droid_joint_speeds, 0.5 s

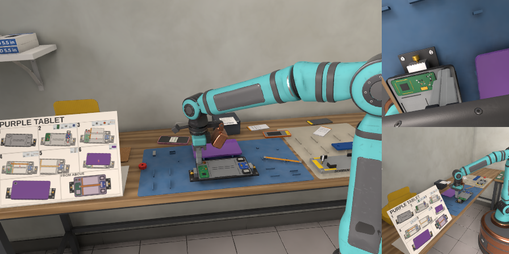R joints -40 0 112 0 67 135, 496 371 44, 1 1 -100, 100 -8 1, 0. Base. Camera -385 520 614, 89 -13 -43, -16 -99 -5

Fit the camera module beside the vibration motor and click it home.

[0.09, -0.04, -0.10, 0.00, 0.14, -0.09, 1.00, 0.000, 0.000, 0.000]
